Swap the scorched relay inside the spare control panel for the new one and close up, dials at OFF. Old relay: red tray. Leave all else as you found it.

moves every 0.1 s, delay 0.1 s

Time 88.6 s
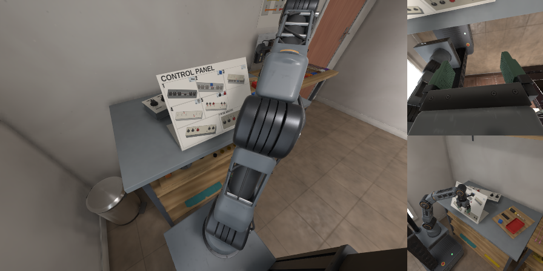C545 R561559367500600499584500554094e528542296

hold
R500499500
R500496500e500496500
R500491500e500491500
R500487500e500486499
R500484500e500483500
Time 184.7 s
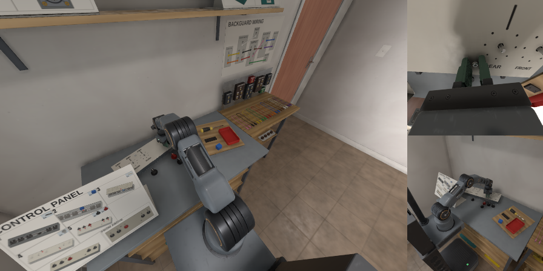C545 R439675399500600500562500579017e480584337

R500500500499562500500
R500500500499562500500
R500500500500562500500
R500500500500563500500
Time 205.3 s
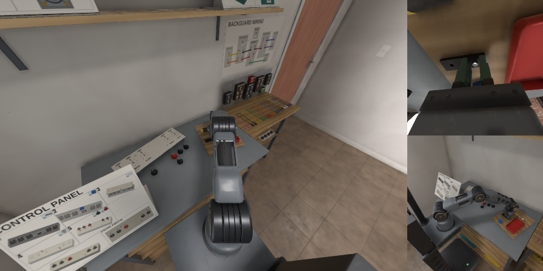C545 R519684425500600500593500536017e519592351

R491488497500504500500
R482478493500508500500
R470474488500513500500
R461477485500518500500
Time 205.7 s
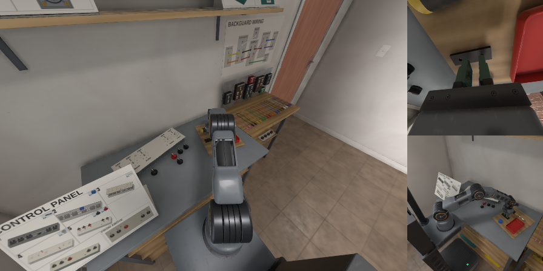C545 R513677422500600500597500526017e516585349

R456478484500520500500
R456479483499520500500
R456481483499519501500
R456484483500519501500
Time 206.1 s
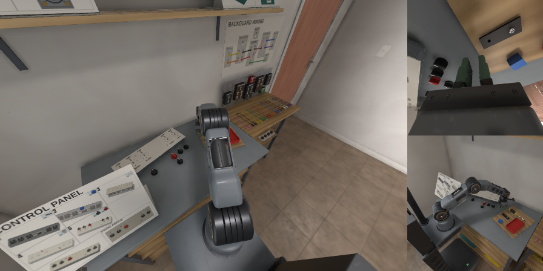C545 R494668415500600500600500497017e507576343

R455488483500520501500
R454492482499520500500
R453496482499520500500
R452499482500520500500
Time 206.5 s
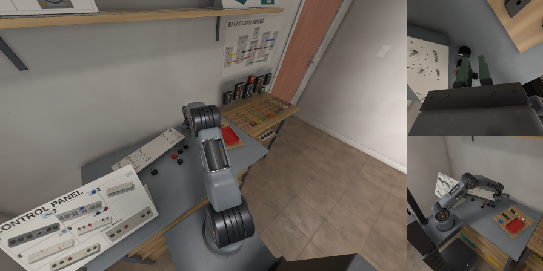C545 R475665408501600500595499469017e499573338

R452500482500520501500
R452500482500520501500
R452500482499520501500
R452500482499520501500
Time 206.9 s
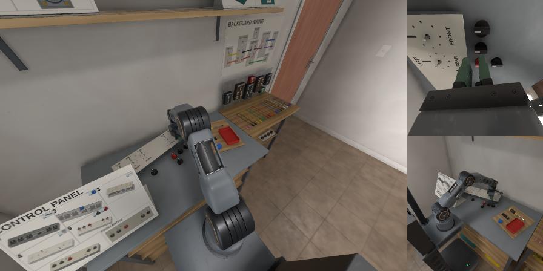C545 R455665401500600500582500443017e490573335

R453500482500519500500
R453500482500519500500
R452500482500520501500
R452501481500520501500
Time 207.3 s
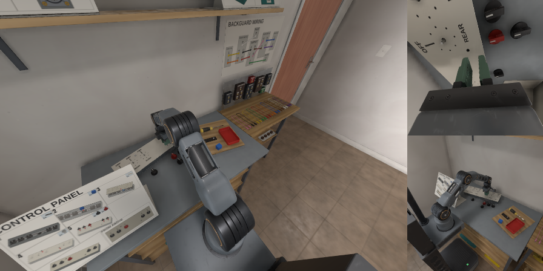C545 R436665393500600500563500422017e480577332

R453501482500520500500
R452501482499520500500
R452501482499520501500
R452501481500520501500
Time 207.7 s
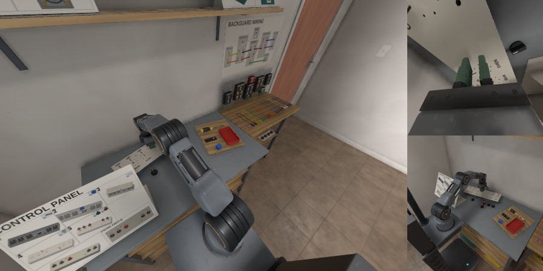C545 R416665385500600500538500408017e470584328

R453501481500519500500
R455503483500519500500
R463508486500516500500
R473512490500511501500
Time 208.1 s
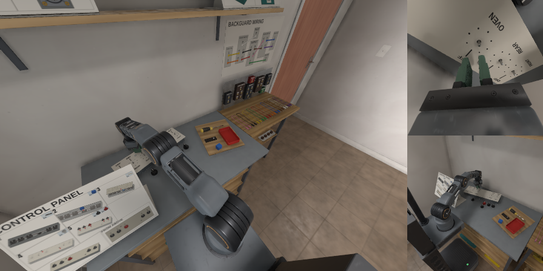C545 R398667378501600500513500401017e461597326

R486510495500506501500
R495506498
R499502500
hold
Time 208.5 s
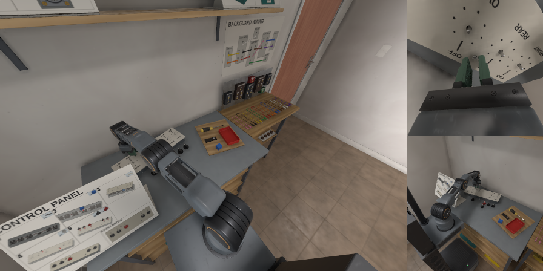C545 R394670377500600500507500400017e459603325

hold
hold
hold
R501504500500515500500
R501508501500529500500
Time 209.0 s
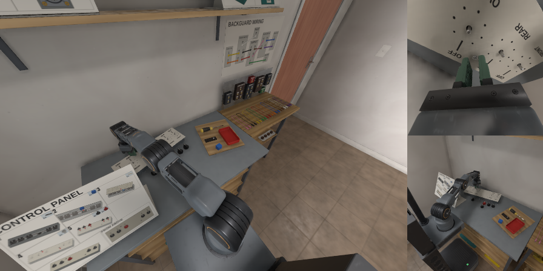C545 R394670377500600500500500400017e459603325

R500511501499536500500
R500510501499534500500
R500508500500522500500
R500506500500509500483
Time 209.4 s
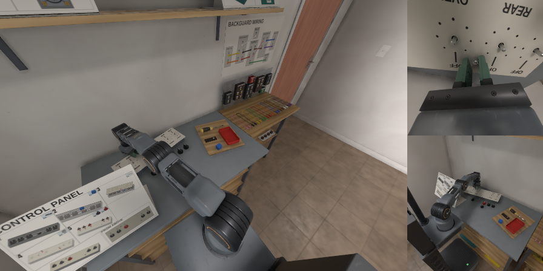C545 R394674377500600500457500410017e459606326

R500503500500501500500
R500501500
hold
hold
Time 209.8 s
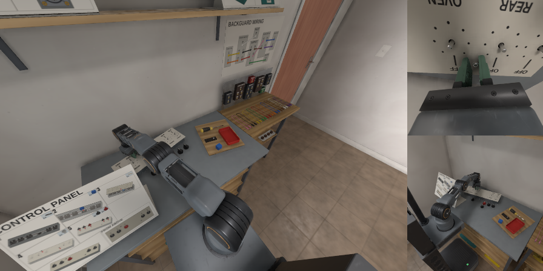C545 R394675377500600500456500410010e459607326

hold
R500500501500496500500
R500500500500475500500
R500500500501452500500
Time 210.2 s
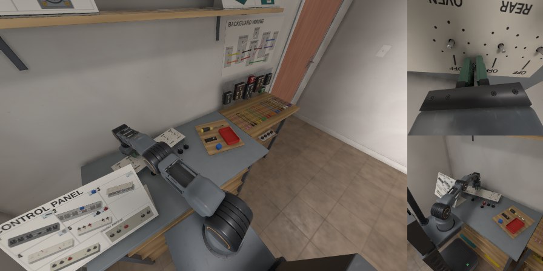C545 R394675377500600500469500405009e459607326

R500500500501440500500
R500500500500438500500
R500500501500438500500
R500500501500438500500
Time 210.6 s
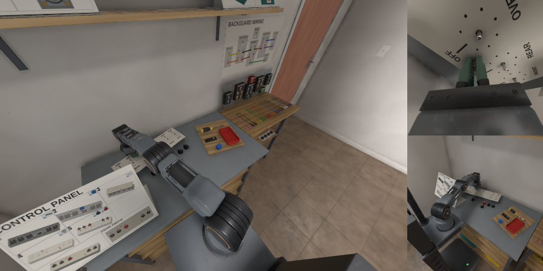C545 R394675377500600500553500415009e459607326

R500500501501438500500
R500500501501437500500
R500500501501437500500
R500500501501437500500
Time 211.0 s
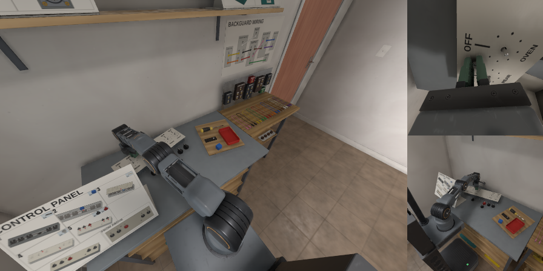C545 R394675377500600500600500500009e459607326

R500500501501438500500
R500500501500438500500
R500500501500437500500
R500500501501437500500
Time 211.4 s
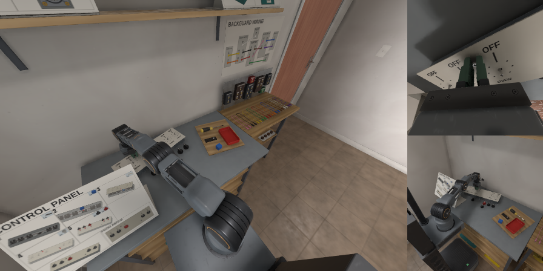C545 R394675377500600499571500571009e459607326

R500500501501438501500
R500500501501438500500
R500500501501438500500
R500500501501437500500
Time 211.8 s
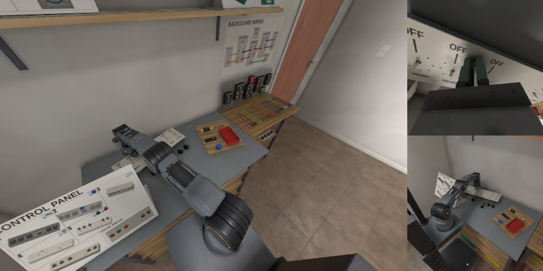C545 R394675377500600500489500599009e459607326

R500500501501438500500
R500500501501438500500
R500500501501437500500
R500500501501437500500
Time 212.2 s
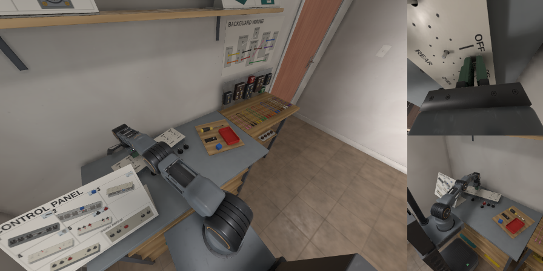C545 R394675377500600499416500554009e459607326

R500500501501438500500
R500500500501438500500
R500500500501438500500
R500500500501441500510
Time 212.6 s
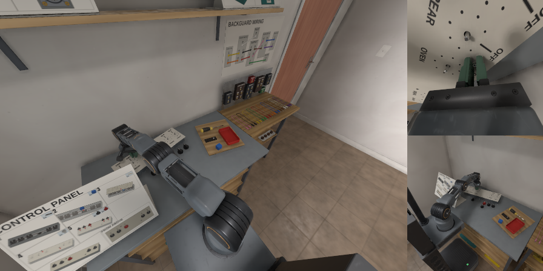C545 R394675377500600500409500457009e459607326

R500500501500462500508
hold
hold
hold
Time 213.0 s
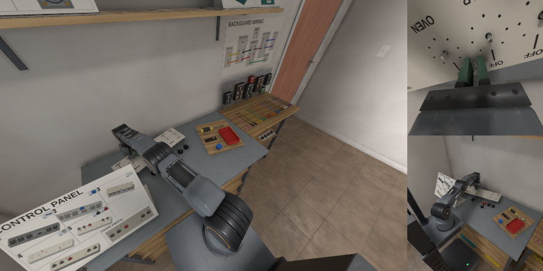C545 R394675377500600500422500438017e459607326

hold
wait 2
R500500499500525500500
R500500499500549500500
R500500500500561500500
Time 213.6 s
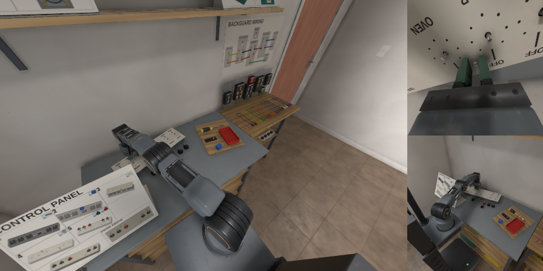C545 R394675377500600500409500458017e459607326

R500499501500562500500
R500500500499563500500
R500500500499563501500
R501500500500563500500
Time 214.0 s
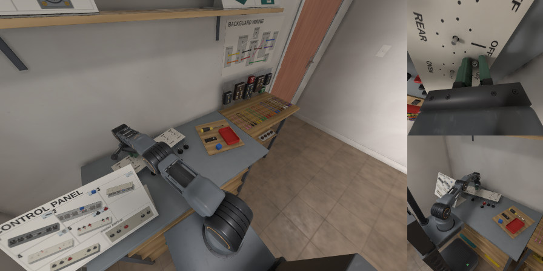C545 R394675377500600500410500544017e459607326

R501499500500563500500
R500500499499562500500
R500500500499562500500
R500500500499562500500
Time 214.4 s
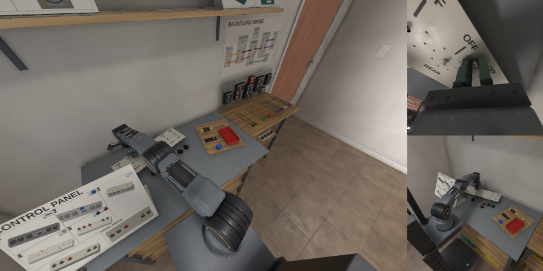C545 R394675377500600500478500598017e459606326

R500500500500563500500
R500500500500563500500
R500500500499563500500
R500500500499562500500
